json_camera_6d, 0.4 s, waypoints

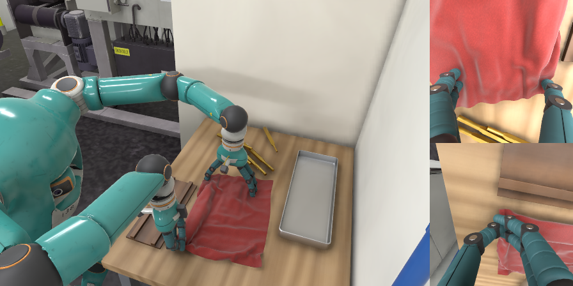R -92 253 794, 15 83 54, 13 -56 82, 0, tips 0 7 141, 12 -5 144, -12 -5 144. L 48 124 979, -1 80 60, -92 -24 30, 126, tips 0 77 144, 12 -75 146, -12 -74 146. Base. Camera 1583, 1 -80 -60
{"right": {"position": [-0.092, 0.253, 0.794], "rotation": [-0.980, 0.051, 0.193, 0.133, -0.557, 0.820], "gripper": 0.000, "thumb": [0.000, 0.007, 0.141], "index": [0.012, -0.005, 0.144], "middle": [-0.012, -0.005, 0.144]}, "left": {"position": [0.048, 0.124, 0.979], "rotation": [-0.385, 0.549, -0.742, -0.923, -0.239, 0.301], "gripper": 0.126, "thumb": [0.000, 0.077, 0.144], "index": [0.012, -0.075, 0.146], "middle": [-0.012, -0.074, 0.146]}, "base": [0.000, 0.000, 0.000]}

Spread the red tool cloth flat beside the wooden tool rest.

{"right": {"position": [-0.092, 0.253, 0.794], "rotation": [-0.980, 0.051, 0.193, 0.133, -0.557, 0.820], "gripper": 0.000, "thumb": [0.000, 0.019, 0.133], "index": [0.012, -0.019, 0.136], "middle": [-0.012, -0.017, 0.137]}, "left": {"position": [0.047, 0.126, 0.982], "rotation": [-0.384, 0.551, -0.741, -0.923, -0.241, 0.300], "gripper": 0.112, "thumb": [0.000, 0.068, 0.147], "index": [0.012, -0.070, 0.147], "middle": [-0.012, -0.069, 0.148]}, "base": [0.000, 0.000, 0.000]}
